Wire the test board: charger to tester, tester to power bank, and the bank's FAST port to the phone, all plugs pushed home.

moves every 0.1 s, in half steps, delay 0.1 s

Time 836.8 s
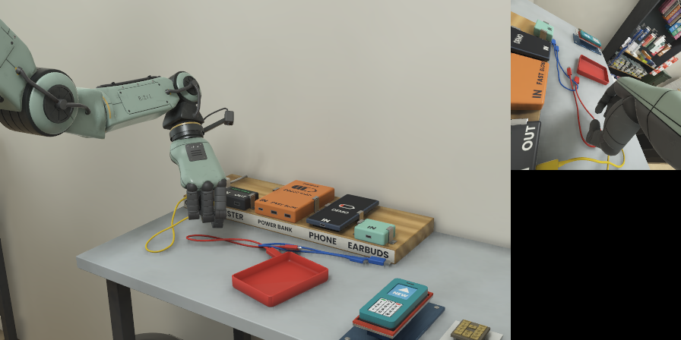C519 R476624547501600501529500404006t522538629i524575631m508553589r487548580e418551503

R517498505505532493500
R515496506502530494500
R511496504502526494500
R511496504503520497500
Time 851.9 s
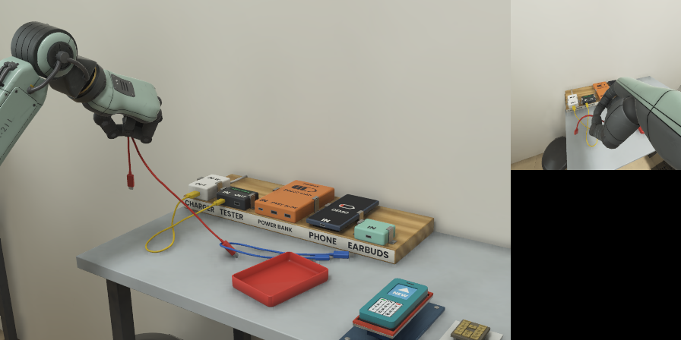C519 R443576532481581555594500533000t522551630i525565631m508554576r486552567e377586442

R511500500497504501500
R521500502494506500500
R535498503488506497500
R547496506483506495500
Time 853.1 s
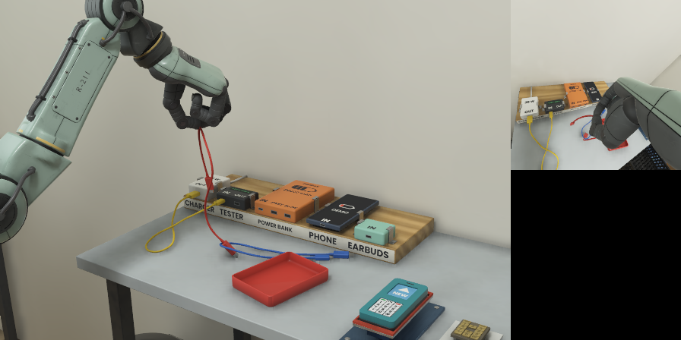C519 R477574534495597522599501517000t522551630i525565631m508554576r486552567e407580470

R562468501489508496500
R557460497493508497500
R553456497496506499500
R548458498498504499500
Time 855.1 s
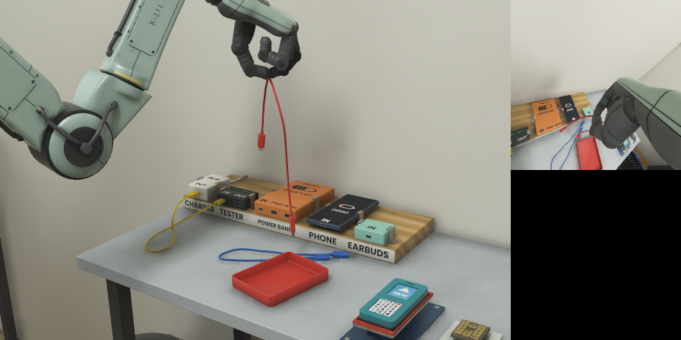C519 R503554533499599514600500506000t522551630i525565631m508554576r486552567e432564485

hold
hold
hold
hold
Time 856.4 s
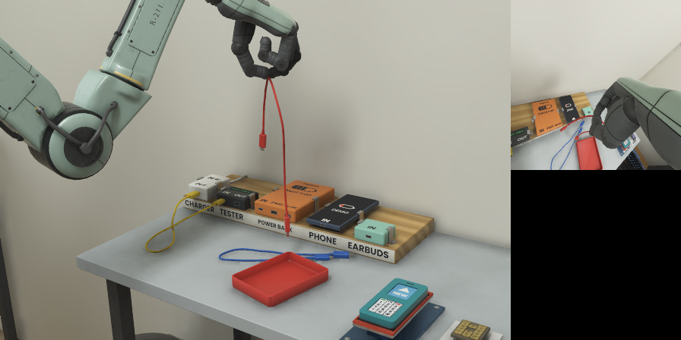C519 R503554533499599514600500506000t522551630i525565631m508554576r486552567e432564485

R489498513501498503500
R481502521
R474508528499500502500
R464510537500502500500
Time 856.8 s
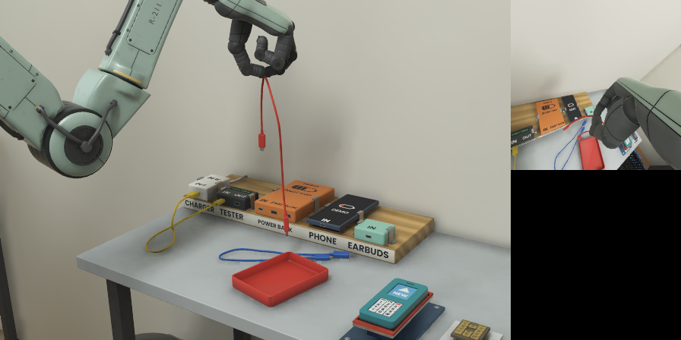C519 R500554536497599514600502507000t522551630i525565631m508554576r486552567e430564487

R457512543
R454512546500502500500
R452512546
R450514545500502500500
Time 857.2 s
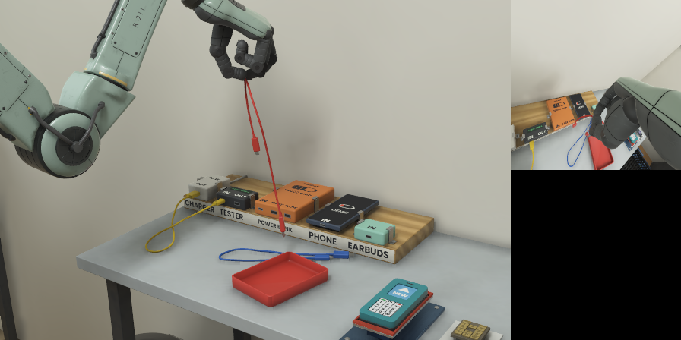C519 R491556546498599514600501505000t522551630i525565631m508554576r486552567e423566492

R450518540502504501500
R447524531
R446530517500502500500
R446534500500502500500
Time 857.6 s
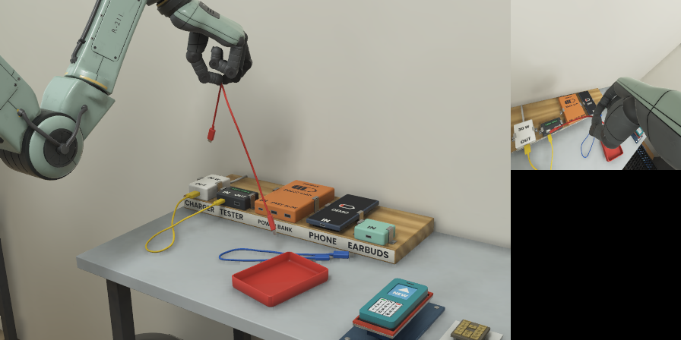C519 R479561554498599515600501503000t522551630i525565631m508554576r486552567e415569492

R449538486501502503500
R455538473501504503500
R461538463
R467540459500502500500
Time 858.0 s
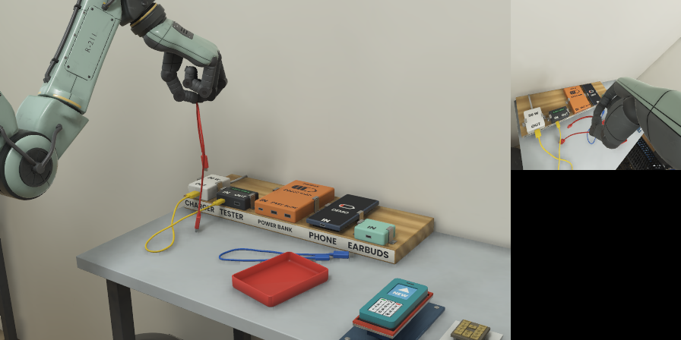C519 R468569550498599516600502501000t522551630i525565631m508554576r486552567e406575484

R472542457500502500500
R475544454500502500500
R482544452500502500500
R489546451500504500500
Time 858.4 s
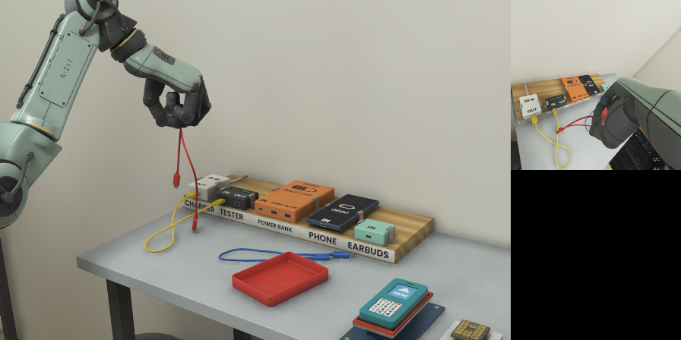C519 R463579540499599516600501499000t522551630i525565631m508554576r486552567e398581471

R494546450
R499546452499502502500
R506546453500502500500
R508548454500498500500
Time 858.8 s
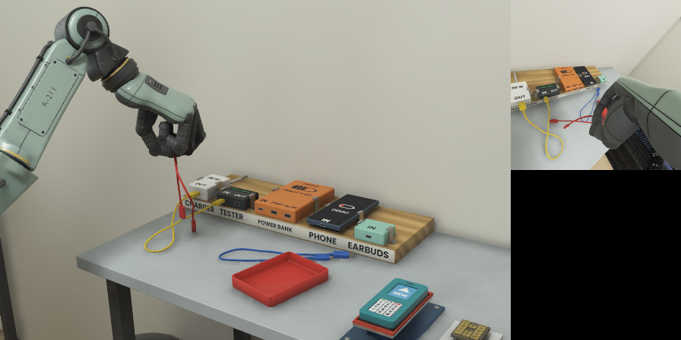C519 R462589529499599516600502497000t522551630i525565631m508554576r486552567e391585459

R508550454500494500500
R508552458501486498500
R508554462501478498500
R506556468500468500500
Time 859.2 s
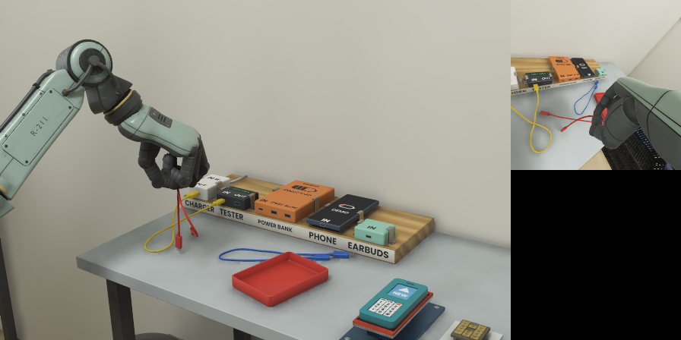C519 R464601519497599516600502505000t522551630i525565631m508554576r486552567e383586448

R504558474502458501500
R504558480503452499500
R504556484501450498500
R503552488501450498500
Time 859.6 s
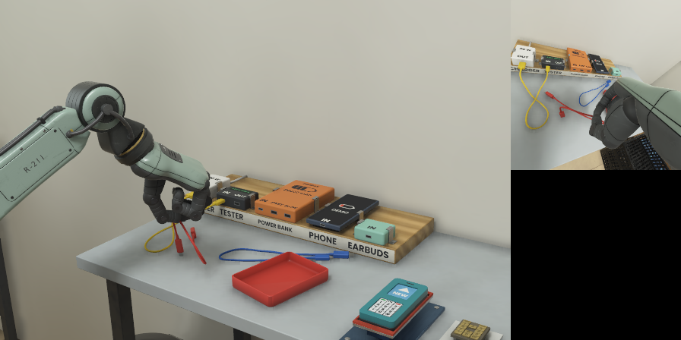C519 R464613514492598515593502537000t522551630i525565631m508554576r486552567e376586443

R503550488500452500500
R502546490500456500500
R504542491502460501500
R503536493502464501500
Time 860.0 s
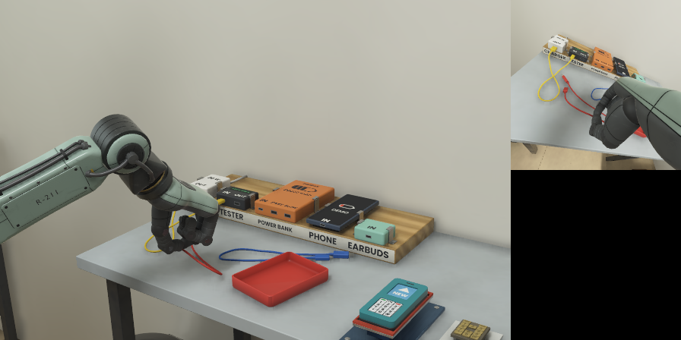C519 R465624512487598512574502567000t522551630i525565631m508554576r486552567e378586445

R501532492501468498500
R500528494498472499500
R500524496500476500500
R501520496500480500500
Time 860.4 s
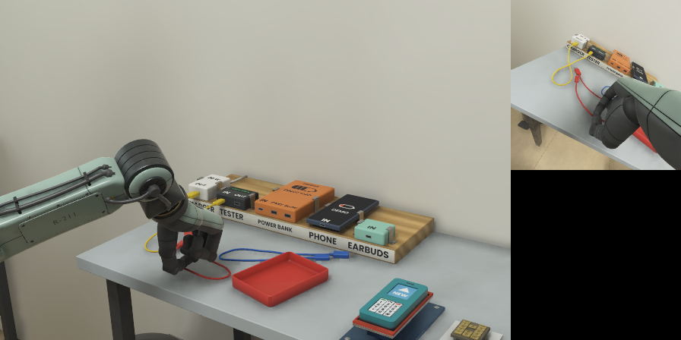C519 R465631510485598508556502583000t522551630i525565631m508554576r486552567e382586447

R500518496500484500500
R501512496500488500500
R501508498500492500500
hold
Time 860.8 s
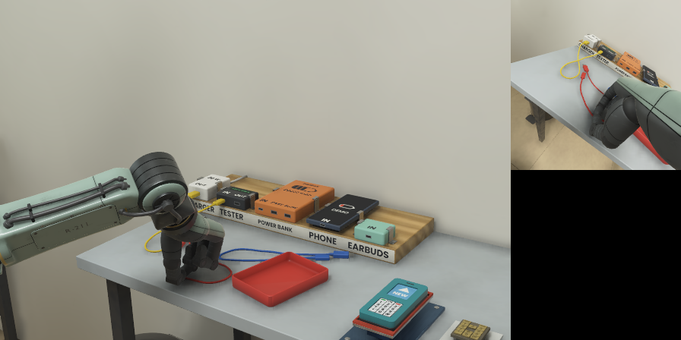C519 R465634509484598507546501589000t522551630i525565631m508554576r486552567e384586447

hold
hold
hold
R504492495498500499500
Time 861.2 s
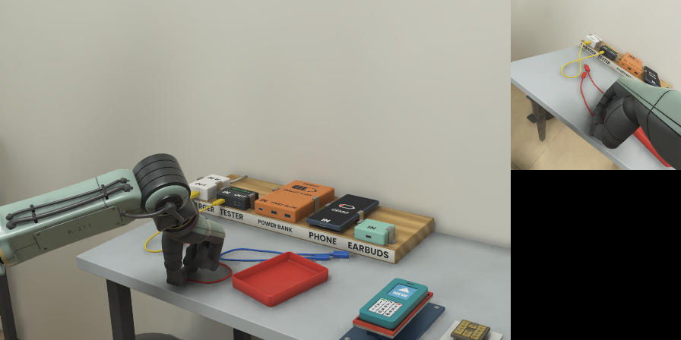C519 R465635509484598507545501589000t522551630i525565631m508554576r486552567e384586447

R511480494
R519468490497500497500
R526460489
R533452487498502495500
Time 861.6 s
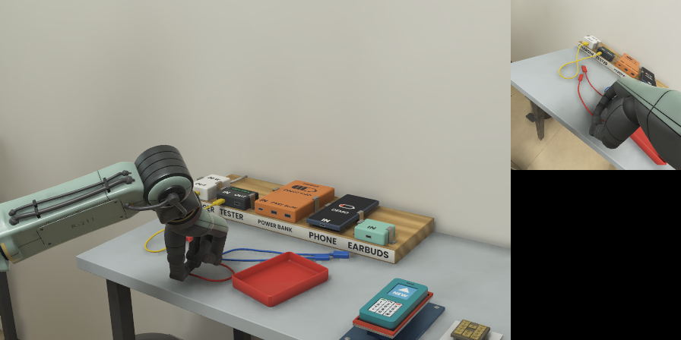C519 R468630507486599505545502589000t522551630i525565631m508554576r486552567e387586448

R537448482496502494500
R537448476496500494500
R540452470496502494500
R539462462497506497500
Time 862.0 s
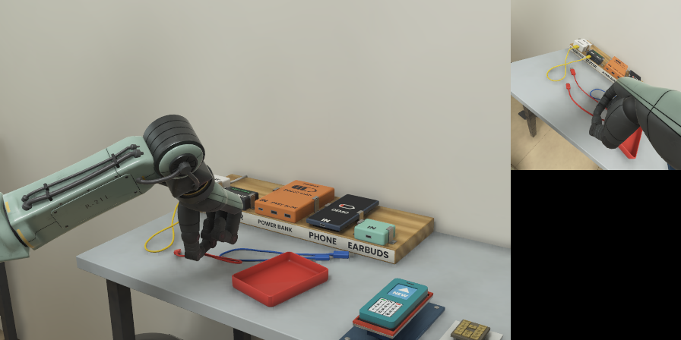C519 R476618503490599503546502589000t522551630i525565631m508554576r486552567e394585450

R535478456497506497500
R511512468
R485540488500502500500
R472550506500500500500
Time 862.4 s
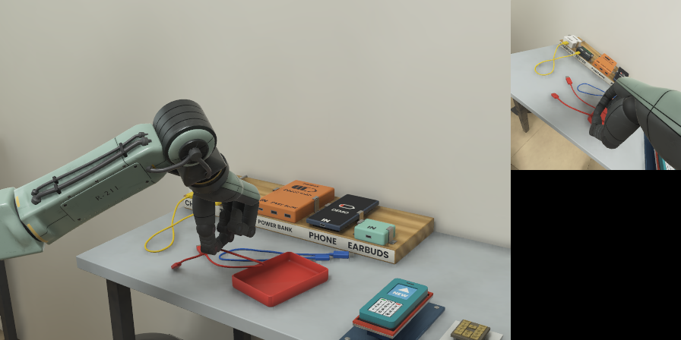C519 R481617495492600502549502587000t522551630i525565631m508554576r486552567e393585449

R467548517500496500500
R470544521501496503500
R473538519
R477530515502498501500
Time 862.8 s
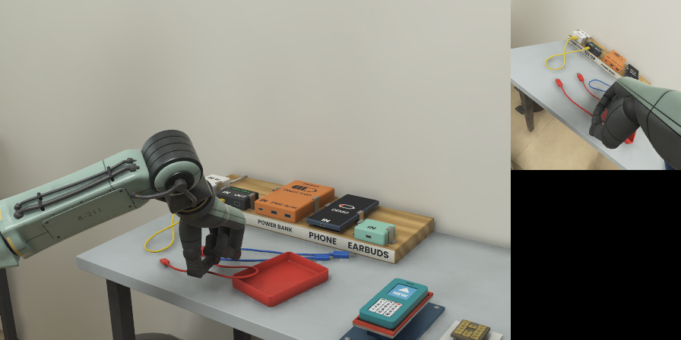C519 R475627499491600503548502588000t522551630i525565631m508554576r486552567e387586448

R480526513502496501500
R484522513
R487518510
R489512506
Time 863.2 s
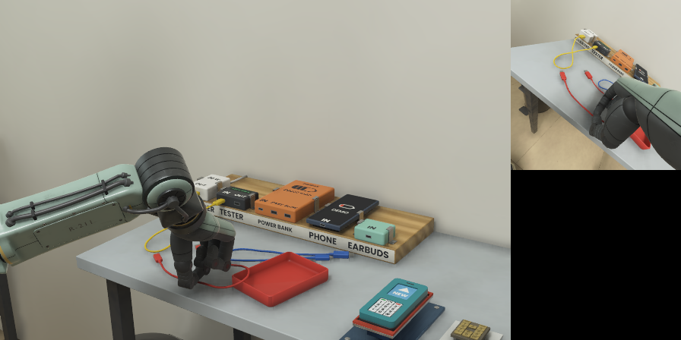C519 R470633502490599503546502589000t522551630i525565631m508554576r486552567e384586447

R494508504500498500500
R497504501
hold
hold
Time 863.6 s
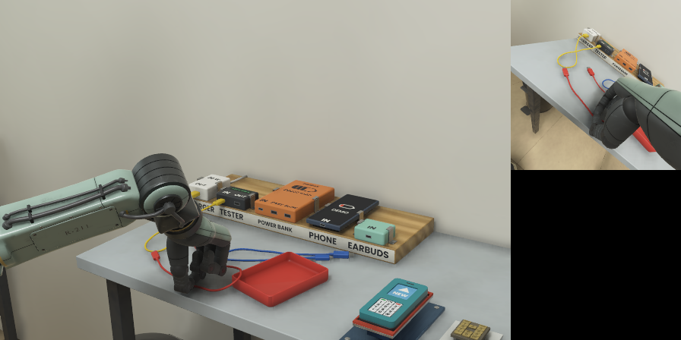C519 R469635502490599503545502589000t522551630i525565631m508554576r486552567e384586447

hold
Rt503516489i503485490m500500501r500499501
Rt501504494i501495495m500499506r500498505
Rt500492498i499506499m500498510r500498508
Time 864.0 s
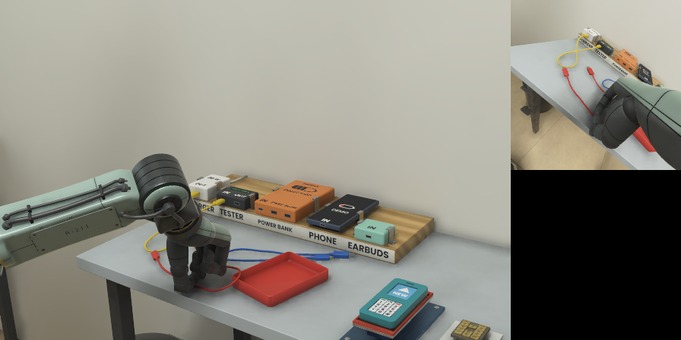C519 R469635502490599503545502589000t522551630i525565631m508554576r487551568e384586447

Rt500488499i499509500m500500507r500497511
Rt500488501i498510501m500500504
Rt500494501i499505501m500500503r500499504
Ri500501500m500499504
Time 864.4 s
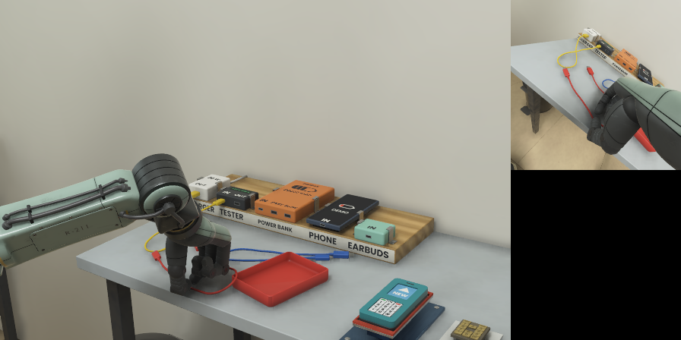C519 R469635502490599503545502589006t522539628i524574630m508553585r487548580e384586447

Rm500500503
Rm500500503
R500498500
R500492500
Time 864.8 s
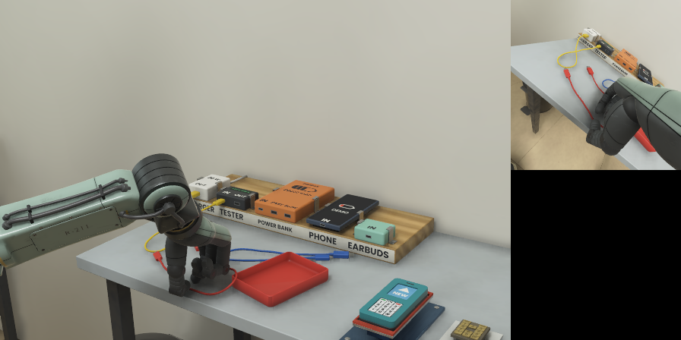C519 R469634502490599503545502589006t522538628i524575631m508552589r487548580e384586447

R500482500
R500466504500504500500
R501452509500506500500
R502454527499516497500
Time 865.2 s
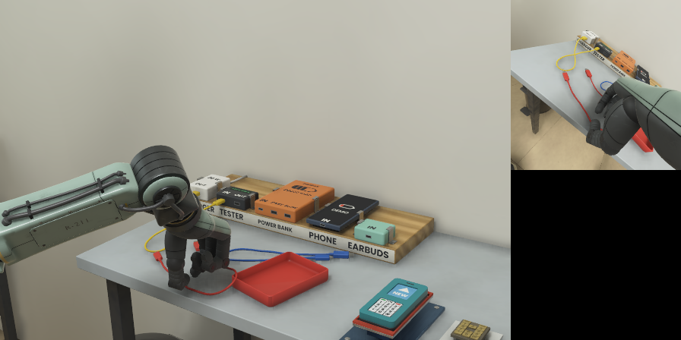C519 R469629503490599503547502588006t522538628i524575631m508552590r487548580e384586447

R505466552498532495500
R505482564498542495500
R506494567498542495500
R505500562498540495500
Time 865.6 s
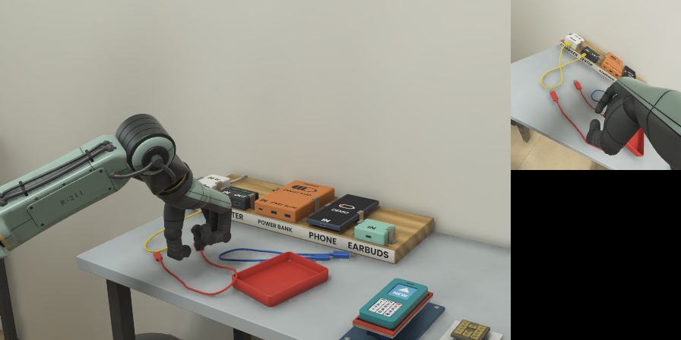C519 R470623514494600503567502574006t522538628i524575630m508552590r487548580e384586448

R505500558498536495500
R505500552498532495500
R505500547497530497500
R503504542497526497500
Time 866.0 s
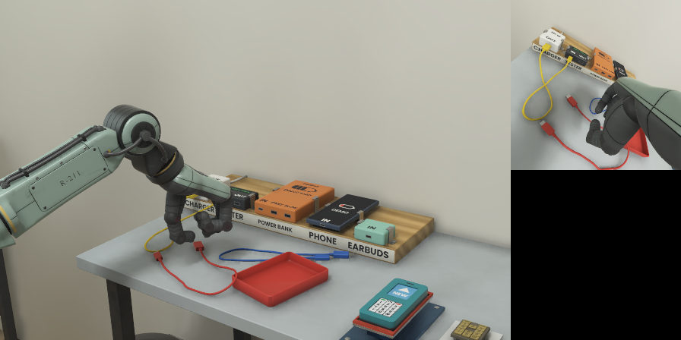C519 R472623526498600502585501553006t522538628i524575630m508552590r487548580e387585451

R502510533497520497500
R502516522499514497500
R502520512500508500500
R500518504500504500500
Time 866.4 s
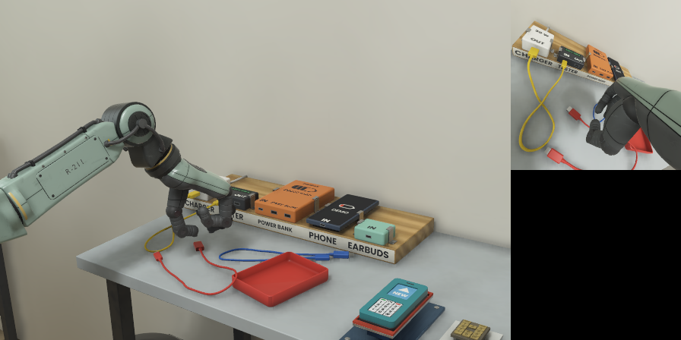C519 R472625533500600500591500541006t522538628i524575630m508552590r487548580e389585455

R499512502
R500508500
hold
hold
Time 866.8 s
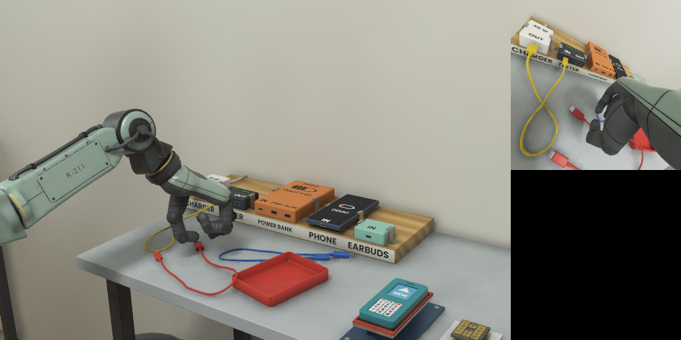C519 R472628533500600500592500540006t522538628i524575630m508552590r487548580e389585455

R499500502500502500500
R495508507500510500500
R492516510501518498500
R492518510501516498500
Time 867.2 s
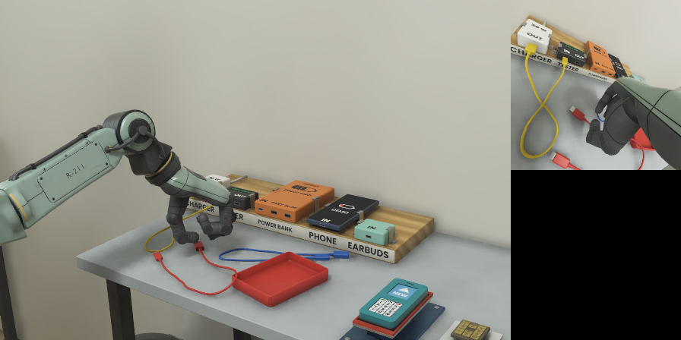C519 R472629534500600500594500535006t522538628i524575630m508552590r487548580e389585455

R493518506500512500500
R497518503
R500514500
R500510500
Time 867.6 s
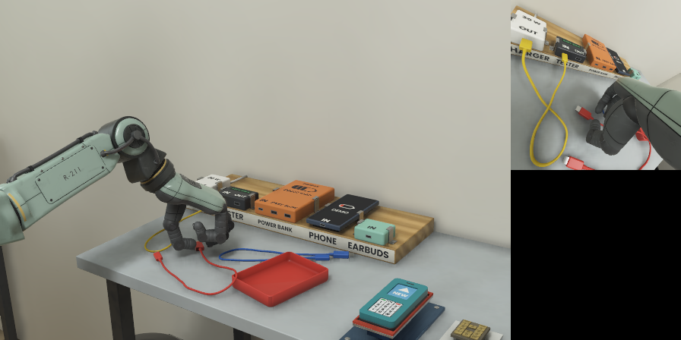C519 R471633535500600500596500528006t522538628i524575630m508552590r487548580e389585456

R500508500
hold
hold
hold
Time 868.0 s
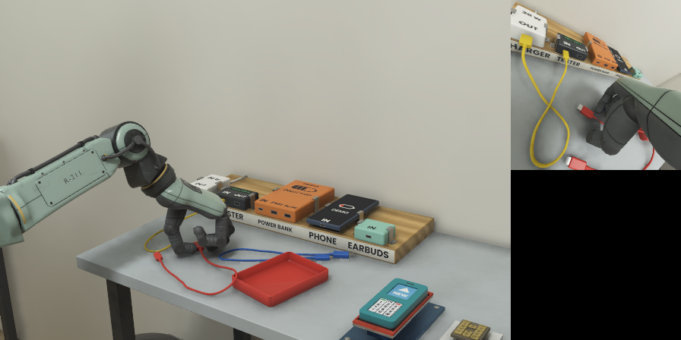C519 R471634535500600500596500528006t522538628i524574630m508552590r487548580e389585455

Rt500503500i500497500
Rt500504500i500495500
Rt500504500
Rt500503500i501495500
Rt500503500i501495500
Rt500503500i501495500
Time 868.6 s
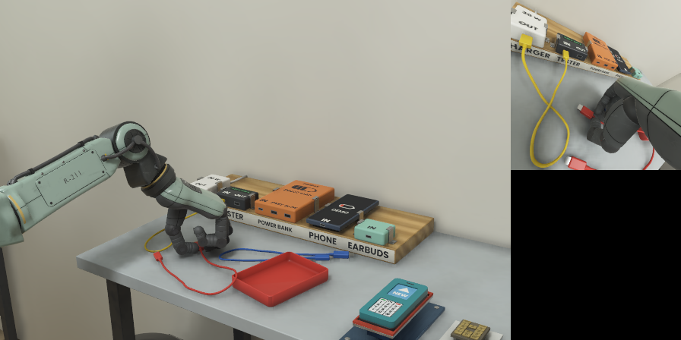C519 R471634535500600500596500528000t522543629i525568631m508552590r487548580e389585455

Rt500503500i500495500
Rt500504500i500495500
R500496500t500504500i500495499
R500492500t500501500i501496499
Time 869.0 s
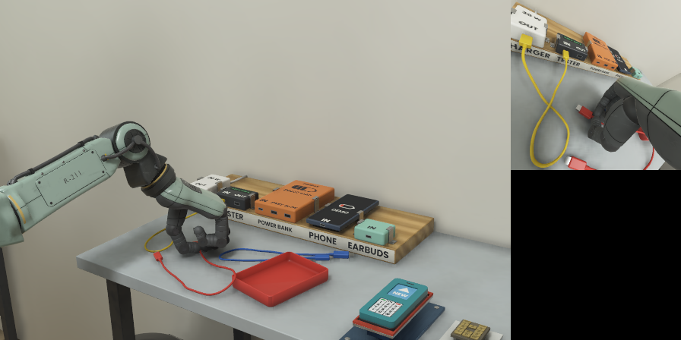C519 R471634535500600500596500528000t522546629i525563631m508552590r487548580e389585455

R500486500t501507496i501493496m500500498r500500498
R500478500t502514492i503487491m500499496r500500496
R500478500t503519488i504483487
R500482500m500500496r500500496
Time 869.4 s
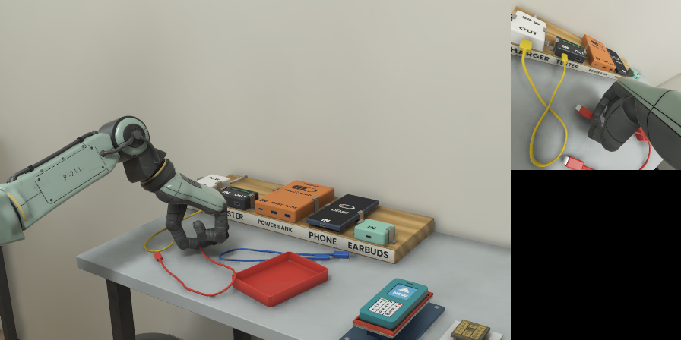C519 R471631535500600500596500528000t522546629i525562631m508552587r487548577e389585456

R500488500t503519488m500500496r500500497
Rm500500496r500500497
Rm500500496r500501497
hold
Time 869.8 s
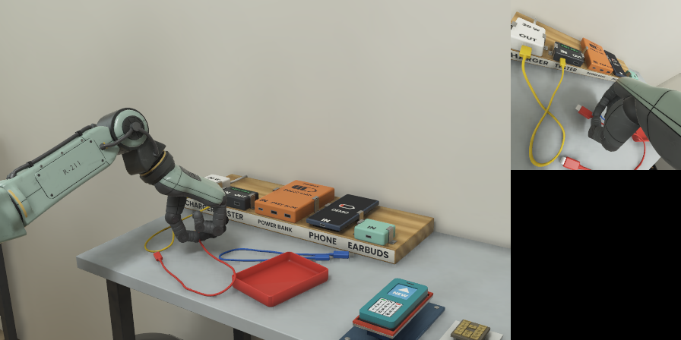C519 R471629535500600500596500528000t522546629i525562631m508552582r487548573e389585456

Rm500500496r500501497
R500492500
R502476501500504500500m500501497r500501497
R502468507499514502500
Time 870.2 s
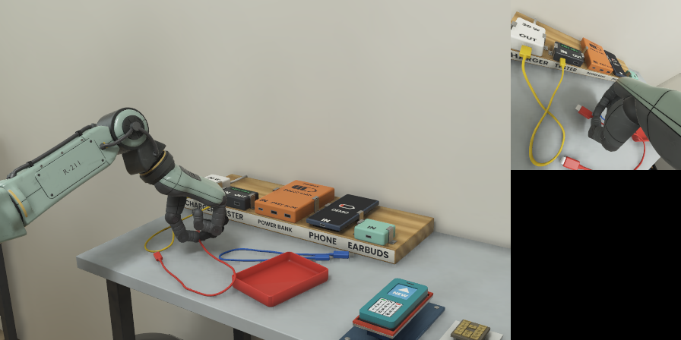C519 R471627535500600500596500527000t522546629i525562631m509552578r487549570e390585456

R502470518499526502500
R505480526499538504500m500501499r500502499
R506494528498546506500
R505500530499548504500
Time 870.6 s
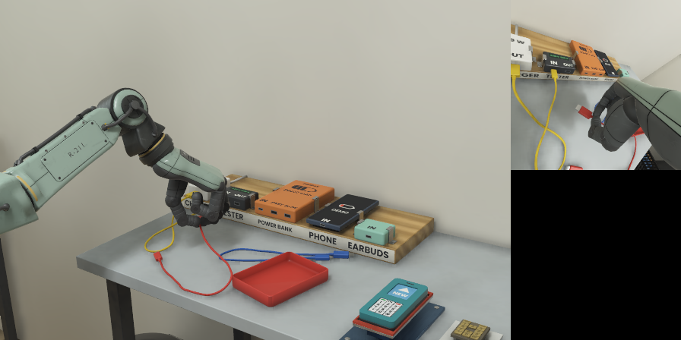C519 R471622539498600500600502505000t522546629i525562631m508553576r487551568e395583466

R503502529499546504500
R505500526499542504500
R506500524499538504500
R505502521499536504500
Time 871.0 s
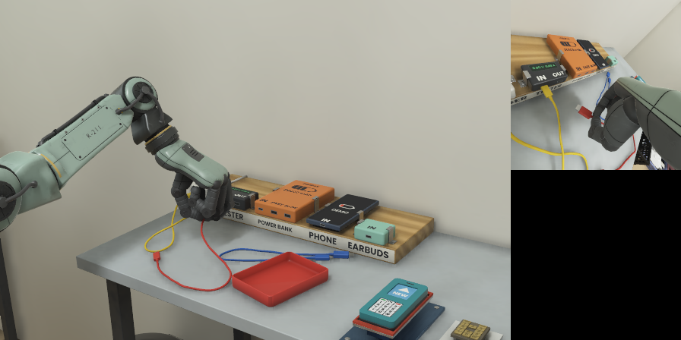C519 R472622545495600501595505471000t522546629i525562631m508554576r487552567e401579479

R503502520500534504500
R503500520501530503500
R505500519499526502500
R509504521499522502500
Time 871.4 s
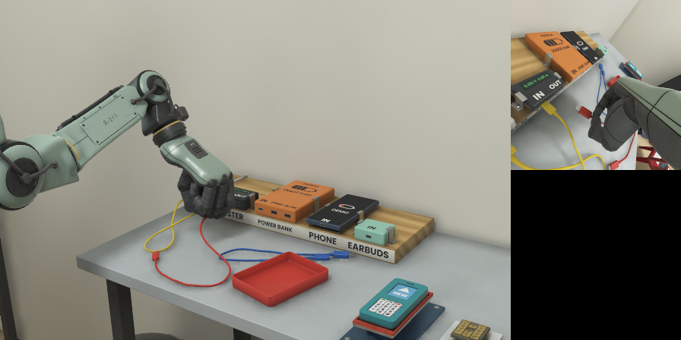C519 R473623550493600502585507448000t522546629i525562631m508554576r487552567e406574488

R513506522501516503500
R515506523501510503500
R515504521
R514502519
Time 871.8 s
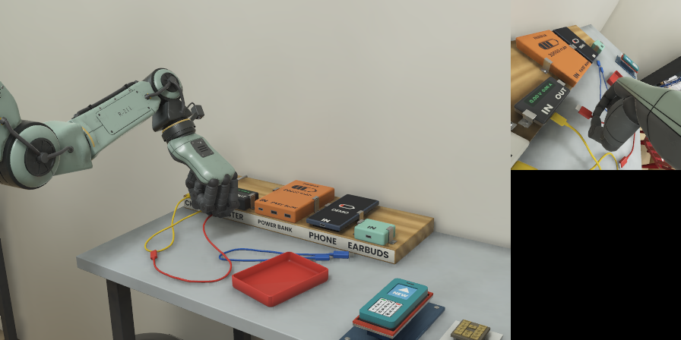C519 R476624555492600503579508439000t522546629i525562631m508554576r487552567e410569495

R510500513
R505500509
R503500503
hold
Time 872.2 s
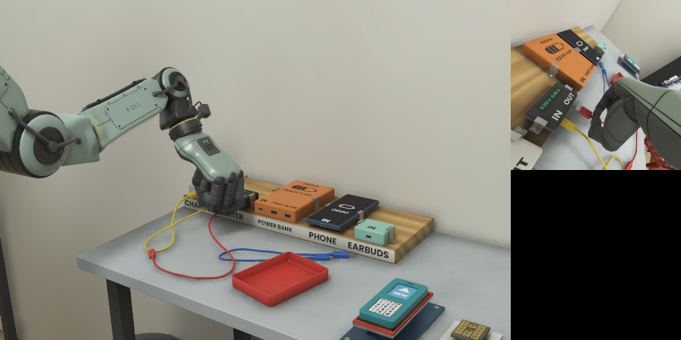C519 R477624557492600503579508439000t522546629i525562631m508554576r487552567e412567497

hold
hold
R501500503501498498500
R502500505
